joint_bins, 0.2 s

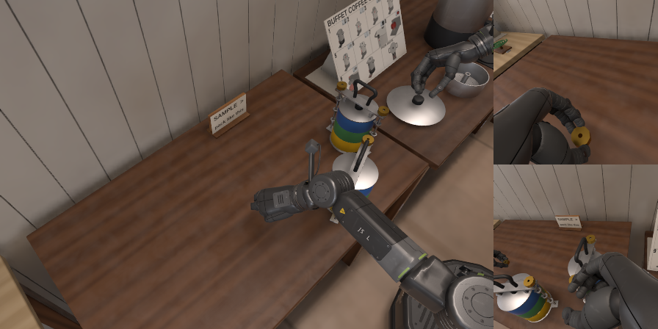R joints 79 42 -53 105 73 -69 83, 542 -72 271, -4 75 -66, 98 -10 -18, 20, tips 15 29 124, 21 65 125, 4 64 125, -12 65 121, -27 68 110. L joints 86 37 -82 57 54 -57 77, 730 332 95, 23 -25 -94, -75 -66 0, 22, tips 15 -26 124, 23 -64 125, 6 -62 125, -10 -43 56, -22 -42 51. Torso joints 247. Base. Camera 507 728 883, 35 -47 -81, -81 -58 -1

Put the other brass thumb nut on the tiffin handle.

128 128 128 128 128 128 128 55 128 128 128 128 128 128 128 128 128 128 128 128 128 128 128 128 128 128 128 128 128 128 19 128 128 128 128 128 128 128 128 128 128 128 128 128 128 128 128 128 128 128
